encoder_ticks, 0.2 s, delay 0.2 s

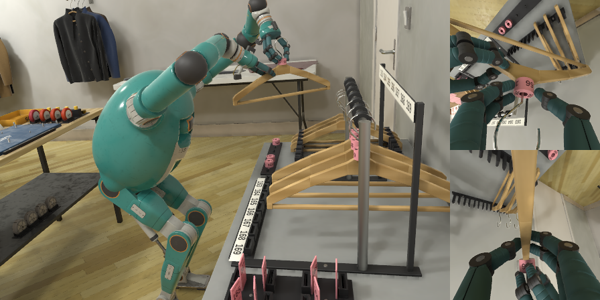R joints 145 65 -72 125 75 -64 -24, 501 36 306, 64 53 -56, -63 78 2, 6, tips 0 -11 144, 12 12 146, -12 12 146. L joints 144 68 -64 97 -74 86 121, 540 75 356, 40 -38 -83, 62 79 -6, 29, tips 0 23 145, 12 -23 146, -12 -23 146. Torso joints 300. Base. Camera 752 -1447 547, -28 90 -33, 96 26 -10
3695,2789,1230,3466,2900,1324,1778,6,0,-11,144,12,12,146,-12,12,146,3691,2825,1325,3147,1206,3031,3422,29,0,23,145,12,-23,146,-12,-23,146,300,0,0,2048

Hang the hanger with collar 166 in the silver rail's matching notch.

3704,2786,1229,3477,2892,1301,1811,0,0,13,131,12,-9,137,-12,-10,135,3696,2863,1341,3184,1228,3046,3430,42,0,30,145,12,-29,147,-12,-29,146,300,0,0,2048
